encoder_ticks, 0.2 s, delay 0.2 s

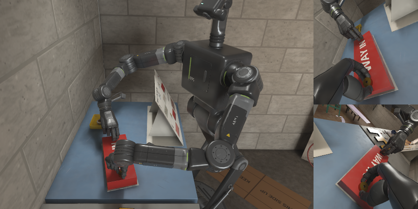R joints 66 42 -83 87 103 -55 -55, 456 -128 62, 0 -1 -100, 3 100 -1, 18, tips 15 30 124, 25 63 125, 6 63 125, -10 41 58, -21 41 53. L joints 52 28 -52 71 86 -76 -63, 506 118 61, 0 0 -100, 1 100 0, 18, tips 16 -31 124, 24 -64 125, 6 -63 125, -9 -40 58, -21 -39 53. Torso joints 388. Base. Camera 707 759 750, -42 -77 -49, -88 47 3
2799,2531,1104,3041,3214,1418,1422,18,15,30,124,25,63,125,6,63,125,-10,41,58,-21,41,53,2645,2366,1455,2860,3023,1181,1335,18,16,-31,124,24,-64,125,6,-63,125,-9,-40,58,-21,-39,53,388,0,0,2048

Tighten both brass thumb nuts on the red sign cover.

2739,2596,1127,3230,2774,1532,2126,3,18,49,118,23,55,122,6,53,121,-10,41,57,-21,41,52,2759,2230,1390,2585,3081,940,877,3,17,-50,117,22,-54,122,6,-55,121,-10,-42,56,-21,-40,52,387,0,0,2048
